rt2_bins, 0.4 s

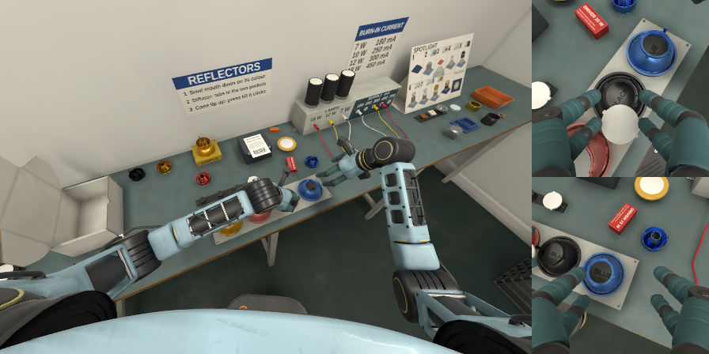R 541 -188 921, 34 40 -85, 76 -65 0, 74, tips 19 -45 131, 19 45 131, -19 45 131, -19 -45 131. L 460 -31 876, 49 -26 -83, -48 -88 0, 41, tips 19 28 131, 19 -29 131, -19 -29 131, -19 29 131. Base. Camera 126 4 1456, 58 4 -82, 7 -100 0

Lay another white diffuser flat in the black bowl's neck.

0 128 128 128 128 128 128 86 128 128 128 128 128 128 128 128 128 128 128 128 146 118 125 106 93 131 161 128 128 128 128 128 128 128 128 128 128 128 128 128 128 128
